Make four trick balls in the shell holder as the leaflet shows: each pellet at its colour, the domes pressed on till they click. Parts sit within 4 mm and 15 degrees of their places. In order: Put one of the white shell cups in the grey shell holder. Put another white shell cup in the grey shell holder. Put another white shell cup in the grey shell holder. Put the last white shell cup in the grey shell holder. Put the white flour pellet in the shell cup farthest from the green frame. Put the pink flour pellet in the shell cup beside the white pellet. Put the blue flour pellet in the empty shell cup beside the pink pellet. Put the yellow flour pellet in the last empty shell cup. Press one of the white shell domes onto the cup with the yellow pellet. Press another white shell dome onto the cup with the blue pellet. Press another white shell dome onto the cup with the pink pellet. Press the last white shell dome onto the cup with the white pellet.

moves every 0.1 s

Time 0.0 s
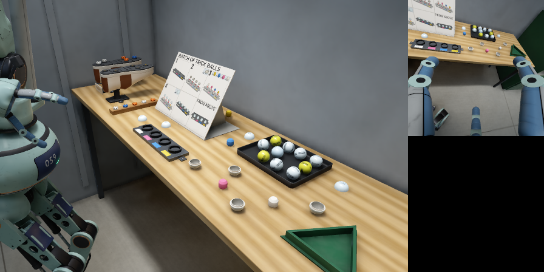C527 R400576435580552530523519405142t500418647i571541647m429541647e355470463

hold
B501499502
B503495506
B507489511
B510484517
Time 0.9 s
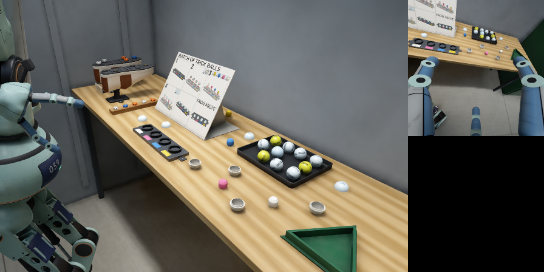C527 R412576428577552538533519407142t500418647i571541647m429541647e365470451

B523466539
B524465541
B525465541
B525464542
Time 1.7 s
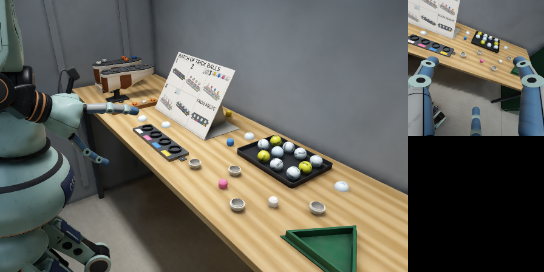C527 R444576414565552555554519418142t500418647i571541647m429541647e392470426

B518475530
B515479524
B511483520
B508487515
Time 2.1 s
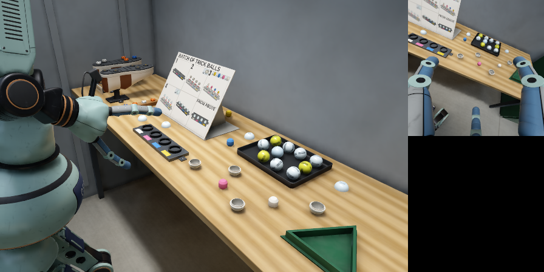C527 R455576412561552559559519422142t500418647i571541647m429541647e402470420

B505492508
hold
hold
hold
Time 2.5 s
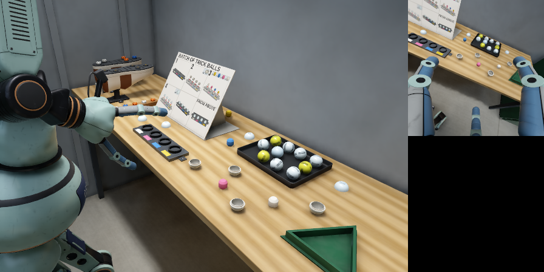C527 R457576412560552561561519423142t500418647i571541647m429541647e404470419

hold
hold
hold
hold
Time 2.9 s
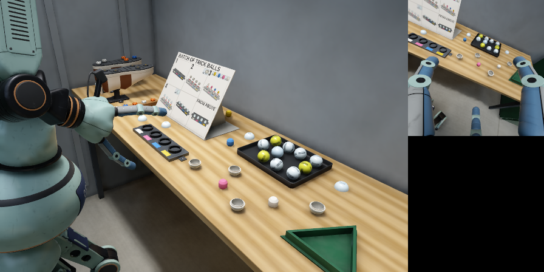C527 R457576412560552561561519423142t500418647i571541647m429541647e404470419

R507506502496500502500t500502500i498499500m502499500
R514512504492500504500t500512500i490494500m510494500
R522518506488500506500i490494500m510494500
R527523507484500507500t500510499i491495499m509495499
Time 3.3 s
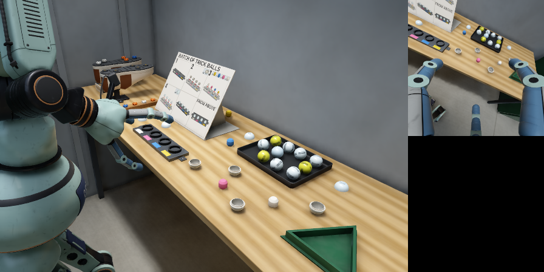C527 R463581413557561555560514422128t500428647i562536647m438536647e405470422

R531528509483500507500t500507499i491495499m509495499
R534530509483499506500t500506500i490495500m510495500
R538532509483499505500t500505500i489494500m511494500
R540534509484499504500t500506500i489494500m511494500
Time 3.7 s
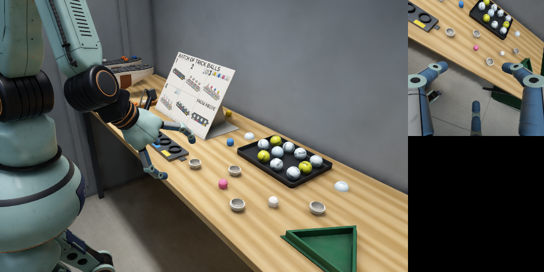C527 R477594416549578538561501421105t500436647i551530647m449530647e412472423

R541535509486499502500t500507500i490494500m510494500
R541534508488498501500t500508500i490494500m510494500
R541535508489497500500t500509500i490494500m510494500
R542536508490497500500t500509500i495497500m505497500
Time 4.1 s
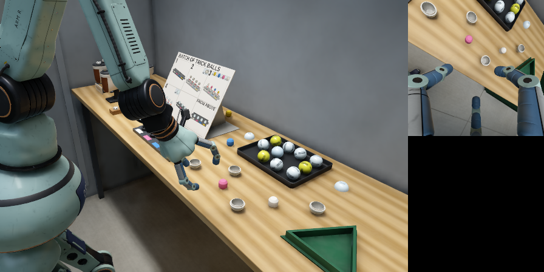C527 R495610419545586525564488424080t500446646i539523647m461523647e430479422

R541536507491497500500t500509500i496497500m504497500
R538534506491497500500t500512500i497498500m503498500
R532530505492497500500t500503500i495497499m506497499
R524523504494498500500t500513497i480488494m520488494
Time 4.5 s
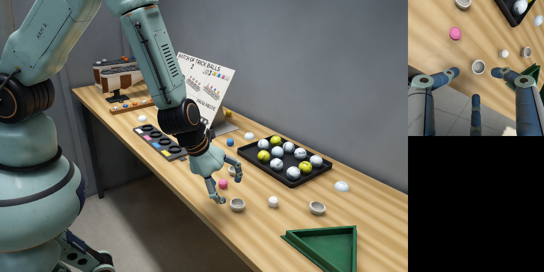C527 R509623422543589517568481429066t500457647i535520647m465520647e446491424

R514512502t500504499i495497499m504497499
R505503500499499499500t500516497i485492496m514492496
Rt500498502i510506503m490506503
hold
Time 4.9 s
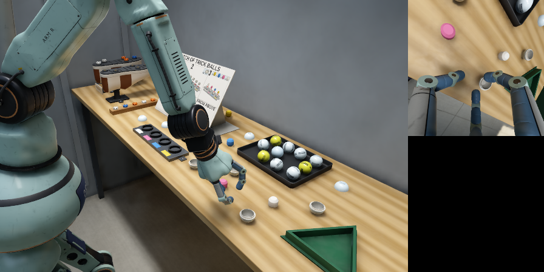C527 R514628422543589514569477431039t500469645i522513644m478513644e450494424

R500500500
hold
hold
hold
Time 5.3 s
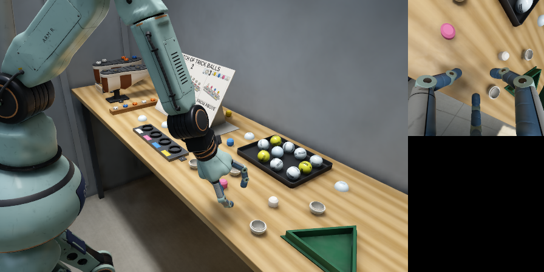C527 R514628422543589514569477431060t500462647i533519647m467519647e450494424

R504500492500502499500
R508501483500505498500
R511502475501507497500
R513503472501507497500
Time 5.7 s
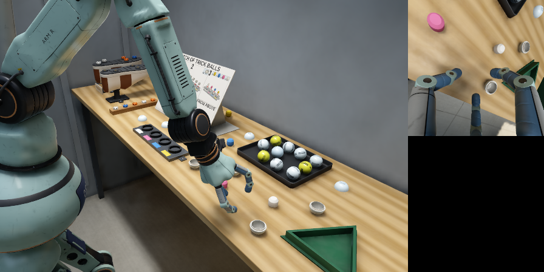C527 R517628416546588512564476427061t500462647i533519647m467519647e451495421

R512503474500506498500
R509502480500505498500
R505501489500503499500
R502500496
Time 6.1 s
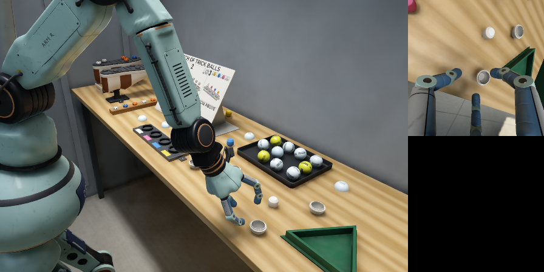C527 R521629407549587509558475422061t500462647i533519647m467519647e452498417

hold
hold
R503500494
R506500488
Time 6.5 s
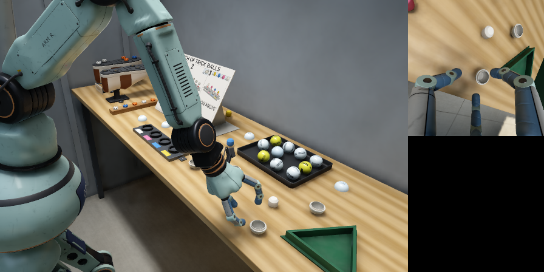C527 R521629406549587509558475422061t500462647i533519647m467519647e452498417

R507500485
R506501487
R504501492
R501500497
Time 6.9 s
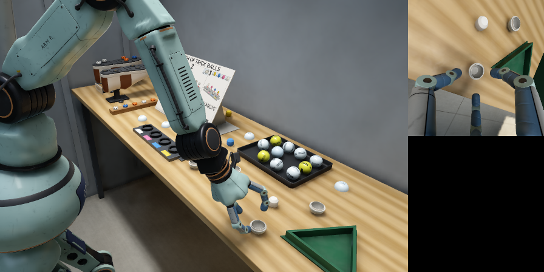C527 R524629401549587509558475422061t500462647i533519647m467519647e453500414

hold
hold
R510505502
R520511504
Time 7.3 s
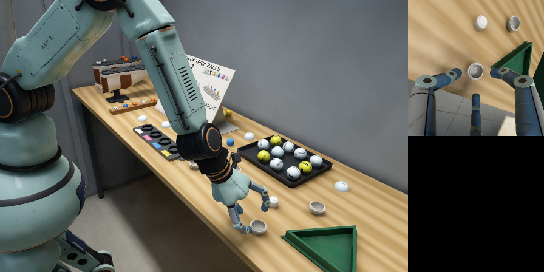C527 R524629401549587509558475422061t500462647i533519647m467519647e454501414

R522514505
R517513504
R510511502
R505508501t500506500i495497500m505497500
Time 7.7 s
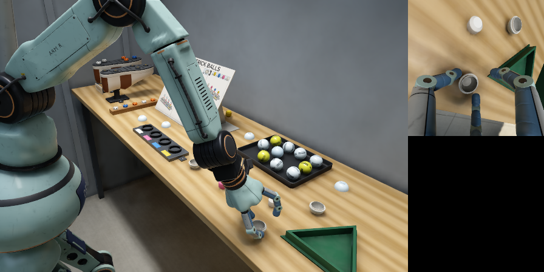C527 R533636403549587509558475423061t500462647i533519647m467519647e459507414

R502505500i491495500m509495500
Rt500506500i496497500m504498500
R500501500t500506500i496497500m505498500
R500501500500501500500t500503499i498499499m503498499
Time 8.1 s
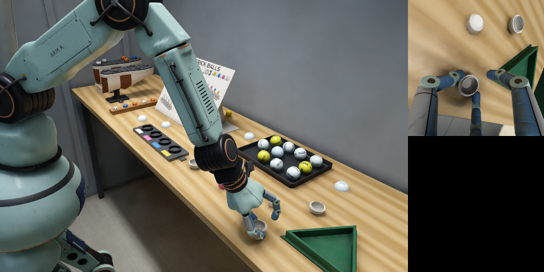C527 R533637403549587509558475422048t500468647i527515647m472517647e460508414

Rt500505498i493497498m507495497
Rt500507497i490495496m511491495
R500499500t500508497
R500493500t500509498i494496498m510491497
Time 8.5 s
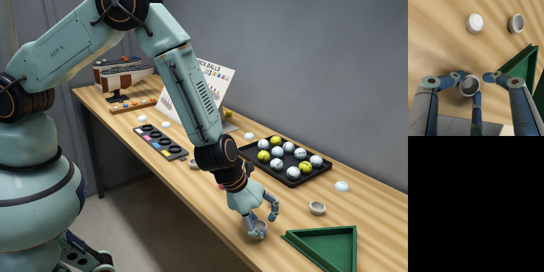C527 R533637403549587508557475422038t500469646i518511643m476517645e460508414

R500485502
R500480514500498499500m508490497
R500479528499495499500t500509497
R497484540499493499500
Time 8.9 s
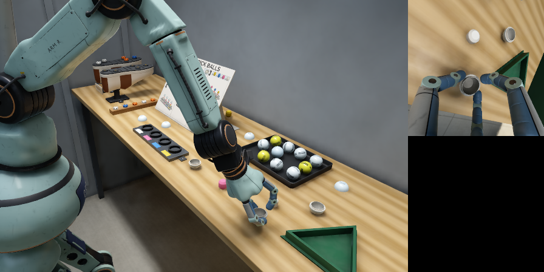C527 R533631407550586509559474423036t500470647i515509643m477517646e457503418

R493489548499492499500m507488496
R484493550500490500500
R476493547500489500500
R470494543500488501500
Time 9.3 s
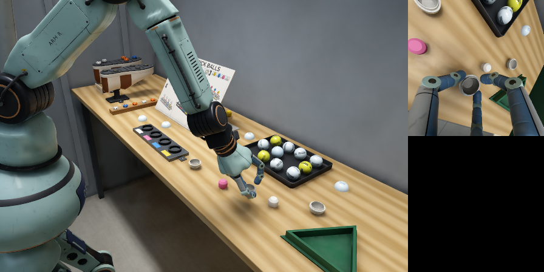C527 R527625429549586515569473433035t500470647i515509643m476517646e453497428

R466495540500487501500
R465496539501487501500
R465497540501487501500
R465498542501487501500m506488496
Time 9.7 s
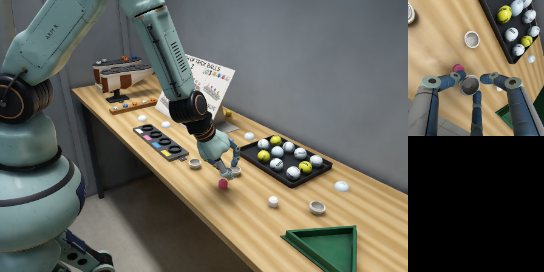C527 R512623447544586524581473448035t500470647i515509643m476517646e447491434

R466499542501487501500
R466499540500488501500
R465499540500487500500
R464500539501487500500
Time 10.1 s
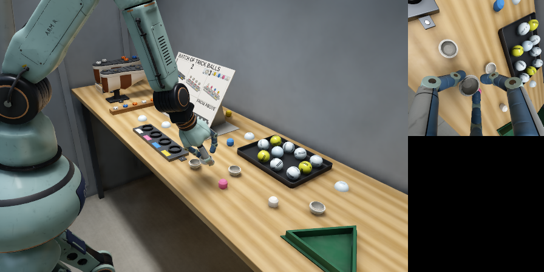C527 R497622465539587532589473464036t500470647i515509643m474516646e441487442

R463500539501487501500
R463500538501487501500
R462501537501486501500
R462501536501487501500
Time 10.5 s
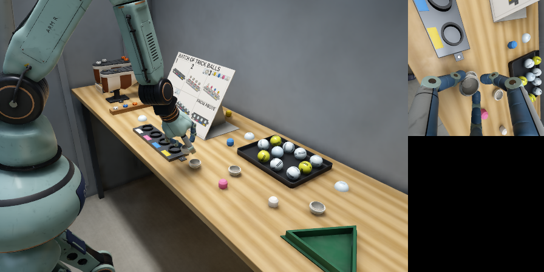C527 R481622482531587539595474482036t500470647i515509643m474516646e437485449

R463501534500487501500
R468501528500489500500
R475501521501492500500
R487501511501495501500
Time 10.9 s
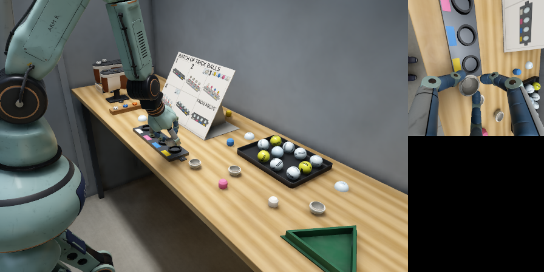C527 R467623494525587543597474496036t500470646i515509643m474516646e433484455

R496501504
hold
hold
R505506511
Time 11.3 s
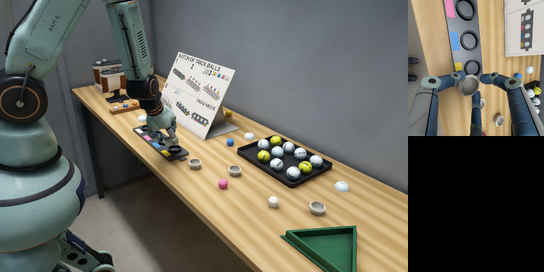C527 R466623495523587544597475498036t500470646i515509643m474516646e433484455

R510512521
R510516522
R508516516
R504514509
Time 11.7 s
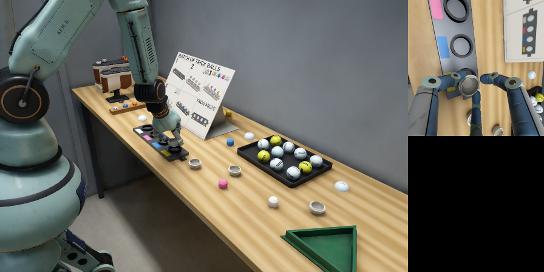C527 R470629503523587544597475498036t500470646i515509643m474516646e438490462

R502511504
R500509501
R500506500t500507498m507492498
R500503500t500502499m502497499
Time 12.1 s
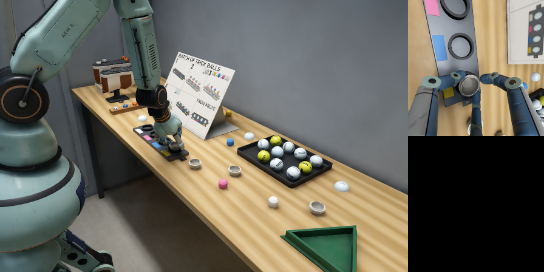C527 R471633504523587544597475498036t500470647i515509643m474516646e441494464

R500502500t500499500i501501500m499500500
Rt500497500i503502500m497501500
Rt500495500i505503501m496502500
Rt500491500i513508503m492504500
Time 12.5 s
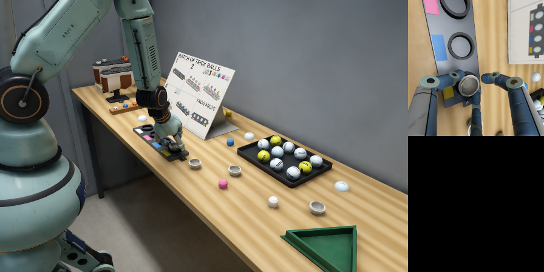C527 R471633504523587544597475498041t500467647i517510643m472517647e441494464

Rt500494500i514508503m495502500
Rt500498500
R500499500i507504501
R500492500
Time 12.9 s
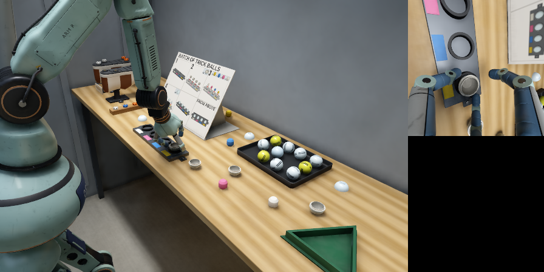C527 R471633504523587544597475498060t500461647i531518646m467519647e441494464

R500483498
R503476489500502500500
R508475478499503500500
R515484465499504500500
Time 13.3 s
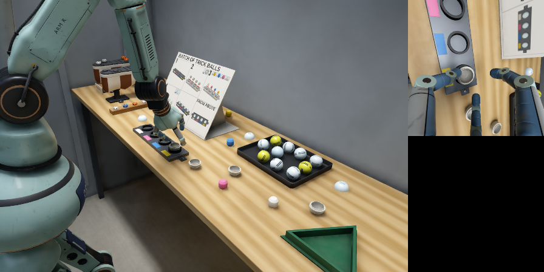C527 R472624500524587543597475496061t500461647i533519646m467519647e435487458

R521497456498505501500
R523508454498506501500
R523512457498506501500
R519512464498505501500
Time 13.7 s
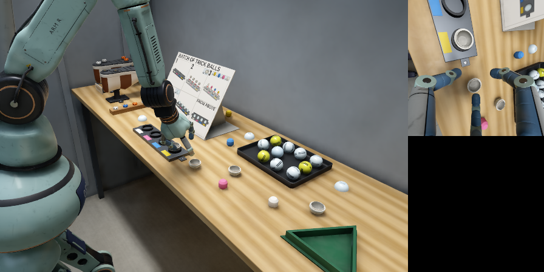C527 R480625483526588540597476490061t500461647i533519646m467519647e440487448

R515510473498503501500
R508506486498502501500
R503502496
R500500500
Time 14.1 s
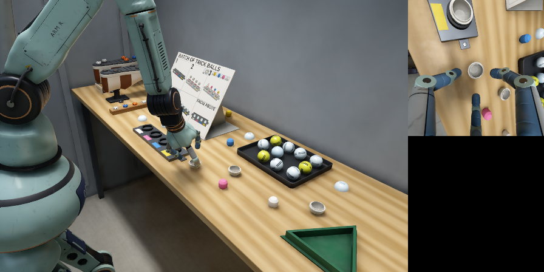C527 R485629473526589537596477487061t500461647i533519646m467519647e444490445

hold
R501501502
R505506509
R509511516
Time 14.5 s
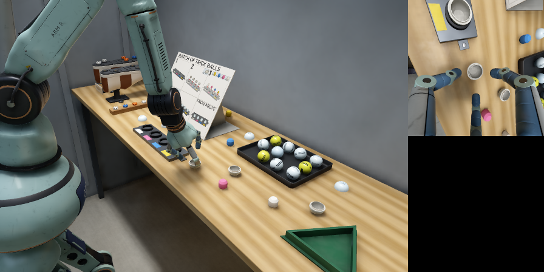C527 R486630475526589537596477487061t500461647i533519646m467519647e445491446

R510514517
R508514514
R505511508
R503508504t500506500i496497501m505497500
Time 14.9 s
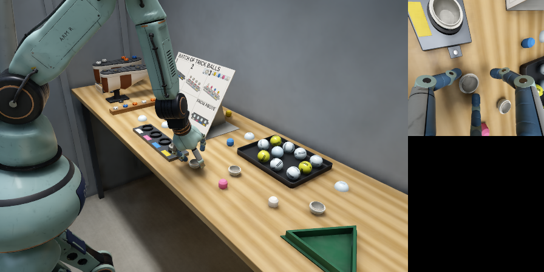C527 R489636481526589537596477487061t500461647i533519646m467519647e449496451

R501505501t500502499i499499500m502499499
R500503500t500505499i494497499m507496499
Rt500505500i495498500m504498500
Rt500504501
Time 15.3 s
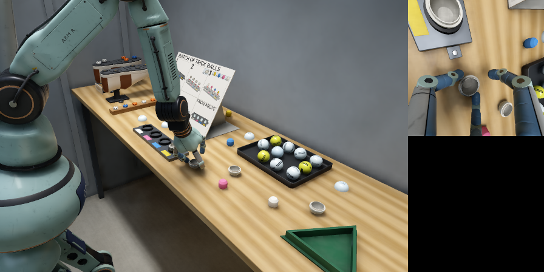C527 R490637481526589537596477487049t500467646i528517646m472516646e450497451

Rt500504501i497498501m503498501
Rt500501500i499499500m502498500
R500499500t500504498i495497498m506496498
R500493500t500507497i491495496m510494496
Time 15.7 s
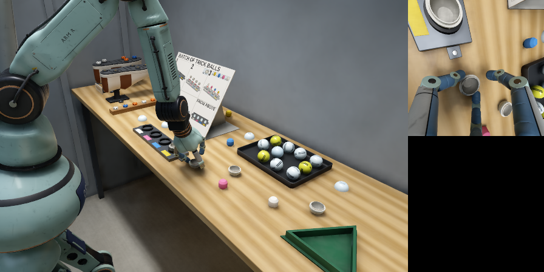C527 R490637481526589537596477486045t500469647i525515646m473516647e450497451

R499485501500499500500t500508497i491495496m510493495
R493476506501497499500t500509497i493496497m510491496
R486470513501494499500i496497499m508490497
R476471522501489499500m507490497
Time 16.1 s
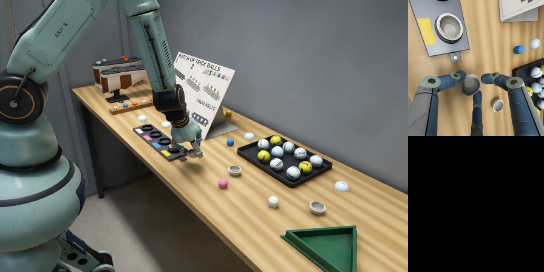C527 R488629483526589539597476489036t500470646i516510642m477517645e443490450

R468477529501485499500
R463486532501483500500
R462492534500482501500
R462499534499481501500m506489497
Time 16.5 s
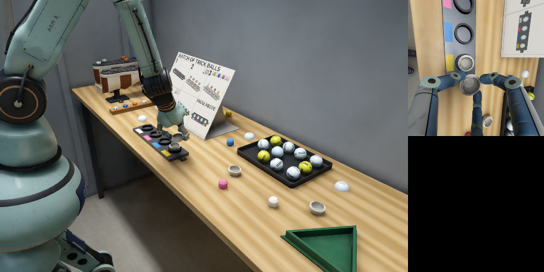C527 R472620497516588544596475514034t500470646i515508642m477517646e433484454

R464504532499482501500
R470506526499485501500
R478506520499489501500
R488504511500494501500
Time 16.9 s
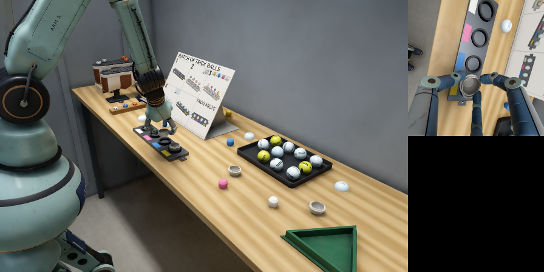C527 R459622509506589545591476535035t500470646i515508642m476516646e431485460

Rm507488496
hold
hold
R502507512
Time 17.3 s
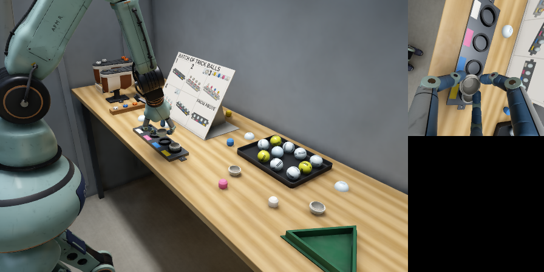C527 R458622510504589545590477537035t500470646i515508642m476516646e431485461

R503514523
R503518524
R502518517
R501516509
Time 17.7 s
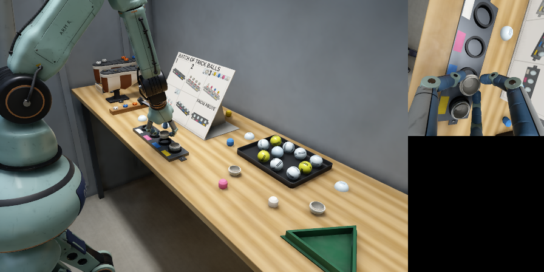C527 R459628518504589545590477537035t500470646i515508642m476516646e435491468

R501512504
R501508502
R500506500t500507498m506493497
R500503500t500502499m502497499
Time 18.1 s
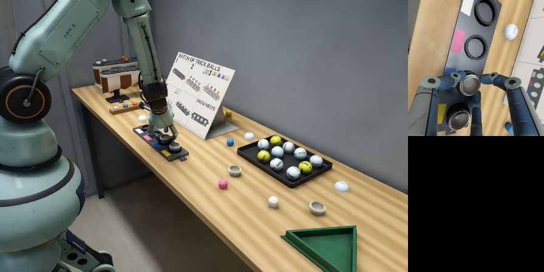C527 R459633520504589545590477537035t500471646i515508642m475516646e438495471

R500503500t500498500i501501500m499500500
Rt500496500i503502500m498500500
Rt500493501i505503501m496501500
Rt500487502i514508503m493502500
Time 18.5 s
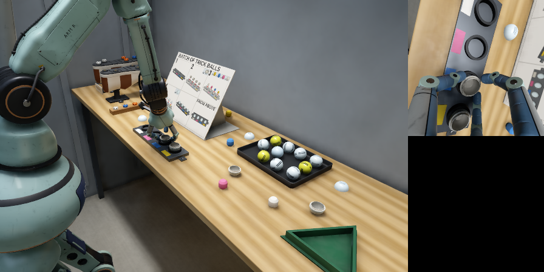C527 R459634520504589545590477537039t500470644i517510643m472518647e438495471

Rt500485502i514508503m492502499
Rt500483503i512507503m495501500
Rt500495501m499500500
Rt500504500
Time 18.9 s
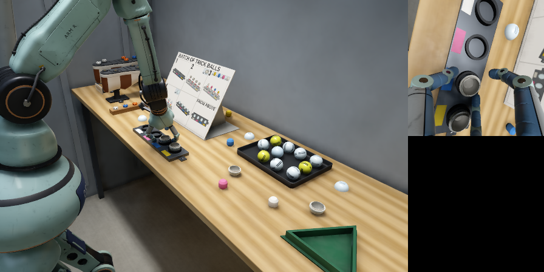C527 R459634520504589545590477537064t500455647i531518646m466520646e438495471

R500498500i502501500
R500491500t500504500
R501482498
R506474492500503500500
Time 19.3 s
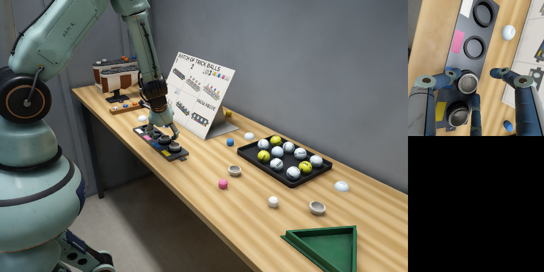C527 R459630519505589545590477537061t500461647i533519646m467519646e436492469

R514471484501507500500
R524476475502511500500
R533484467503514500500
R539493464502515500500
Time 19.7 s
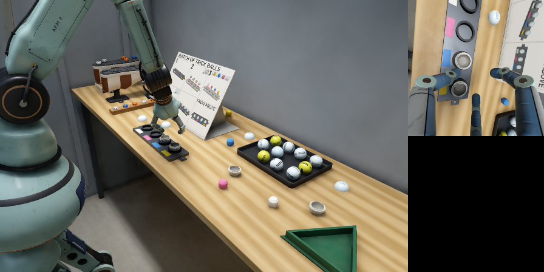C527 R469620509512588547595476522061t500461647i533519646m467519646e433485459

R540500464501515499500
R540504465501515499500
R539506465501515499500
R539507463500515500500
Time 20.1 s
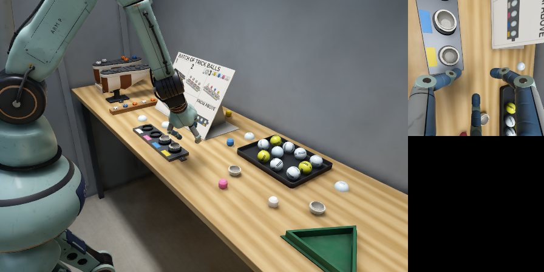C527 R486621494522587545597475500061t500461647i533519646m467519646e439487452

R538508463500515500500
R538509463499515500500
R538509464499515499500
R537510464499514499500
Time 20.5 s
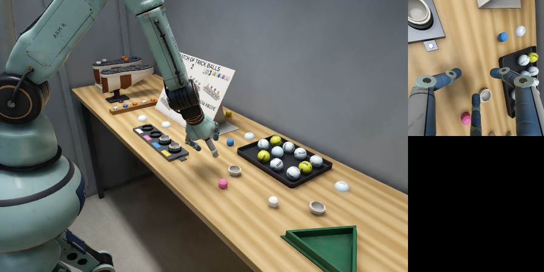C527 R501624479530587540595476481061t500461647i533519646m467519646e446492446

R535510465500514500500
R530509470500512500500
R523507477499509499500
R512503488499505499500
